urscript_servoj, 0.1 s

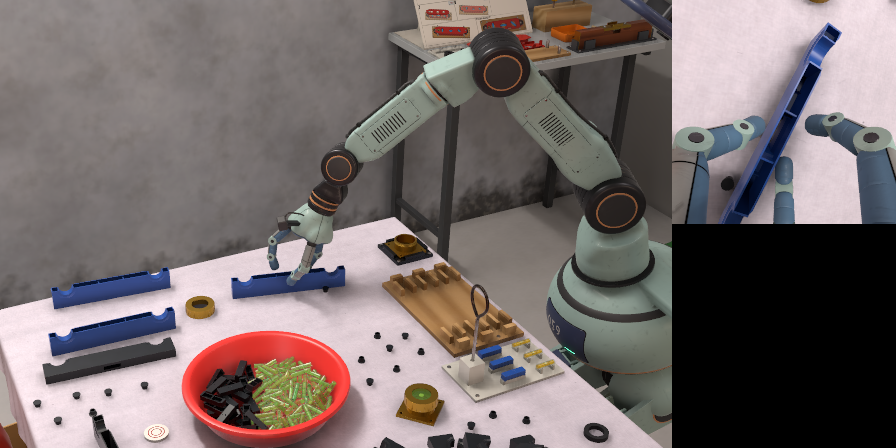R joints 19 23 97 21 23 62, 580 -173 42, 42 -6 -91, -12 -99 1, 43, tips 0 -28 146, 26 15 146, -26 15 146. Torso joints 85. Base. Camera 1081 1427 1068, -31 -82 -48, -94 34 1
servoj([0.3232, 0.4069, 1.7014, 0.3608, 0.4101, 1.0870])
rq_move(178)
set_thumb([0.000, -0.028, 0.146])
set_index([0.026, 0.015, 0.146])
set_middle([-0.026, 0.015, 0.146])
set_torso([0.085])
set_base([0.000, 0.000, 0.0000])

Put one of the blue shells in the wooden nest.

servoj([0.3216, 0.4275, 1.7092, 0.3842, 0.3823, 1.0628])
rq_move(216)
set_thumb([0.000, -0.016, 0.146])
set_index([0.016, 0.009, 0.146])
set_middle([-0.016, 0.009, 0.146])
